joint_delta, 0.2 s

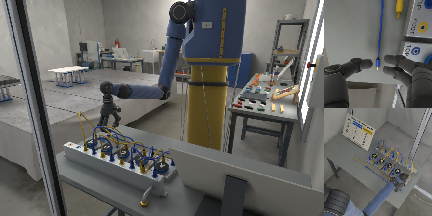R joints 2 10 28 103 22 -111 -29, 555 -597 49, 0 1 -100, 94 -33 0, 25, tips 0 -24 159, 15 22 160, -15 23 160. Torso joints 924. Base. Camera 1641 -108 605, -93 -15 -34, -16 99 0

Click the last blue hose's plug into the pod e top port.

R500489507477501527495500t500500499i500500500m500500499 B500500500
